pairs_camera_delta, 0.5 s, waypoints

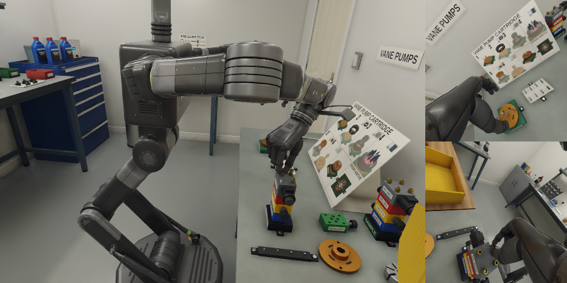R 187 78 673, -4 91 41, -83 20 -52, 0, tips 15 37 124, 16 57 125, 7 45 63, -10 42 56, -22 42 51. L 254 -162 1064, -3 91 41, -99 -8 9, 72, tips 15 -3 125, 23 -90 126, 6 -91 126, -10 -40 66, -22 -39 59. Base. Camera 530, 4 -91 -41

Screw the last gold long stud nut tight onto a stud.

R: position x=-2 y=+4 z=+0 rotation rx=+0.1 ry=+0.0 rz=-0.5 thumb thumb_x=+2 thumb_y=+12 thumb_z=-4 index index_x=+2 index_y=-12 index_z=-4 middle middle_x=+0 middle_y=+0 middle_z=+0 ring ring_x=+0 ring_y=+0 ring_z=+0 little little_x=+0 little_y=+0 little_z=+0 | L: position x=+0 y=+0 z=+0 grip=+1 thumb thumb_x=+0 thumb_y=+1 thumb_z=+0 index index_x=+0 index_y=+0 index_z=+0 middle middle_x=+0 middle_y=+0 middle_z=+0 ring ring_x=+0 ring_y=+0 ring_z=+0 little little_x=+0 little_y=+0 little_z=+0 | base forward=+0 left=+0 turn_left=+0.0
